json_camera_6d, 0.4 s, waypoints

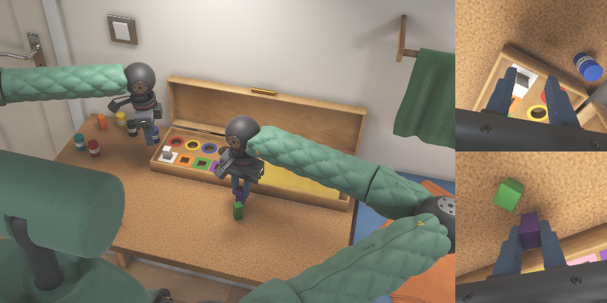R 37 110 1416, 0 75 66, -89 -31 34, 21. L -226 -45 1519, 4 72 70, -1 -70 72, 35. Base. Camera 1882, 0 -74 -67
{"right": {"position": [0.037, 0.110, 1.416], "rotation": [-0.464, 0.587, -0.664, -0.886, -0.311, 0.344], "gripper": 0.021}, "left": {"position": [-0.226, -0.045, 1.519], "rotation": [-0.999, 0.039, 0.023, -0.011, -0.697, 0.717], "gripper": 0.035}, "base": [0.000, 0.000, 0.000]}

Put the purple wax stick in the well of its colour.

{"right": {"position": [0.029, 0.064, 1.395], "rotation": [-0.432, 0.603, -0.671, -0.902, -0.286, 0.324], "gripper": 0.018}, "left": {"position": [-0.288, -0.052, 1.525], "rotation": [-0.903, 0.368, -0.222, -0.420, -0.647, 0.636], "gripper": 0.038}, "base": [0.000, 0.000, 0.000]}
